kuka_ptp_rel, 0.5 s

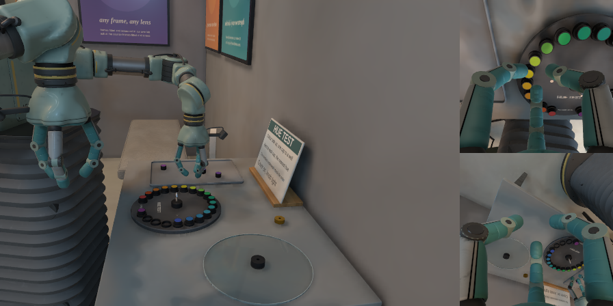R joints 96 67 -73 127 -124 135 85, 361 -321 254, 0 0 -100, -30 95 0, 39, tips 0 -28 147, 24 14 147, -24 14 147. L joints 87 32 -97 102 -124 98 -2, 491 132 85, 0 0 -100, 74 -67 0, 27, tips 0 22 147, 19 -10 146, -19 -11 147. Torso joints 256. Base. Camera 676 -838 491, -7 94 -33, 99 9 5

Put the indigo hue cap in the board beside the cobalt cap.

R: PTP_REL {A1 -0.02, A2 0.01, A3 -0.02, A4 -0.05, A5 -0.01, A6 -0.02, A7 -0.05}
R: GRIP(39.6)
L: PTP_REL {A1 1.18, A2 13.94, A3 -2.39, A4 0.23, A5 2.11, A6 -3.11, A7 -14.80}
L: GRIP(26.9)
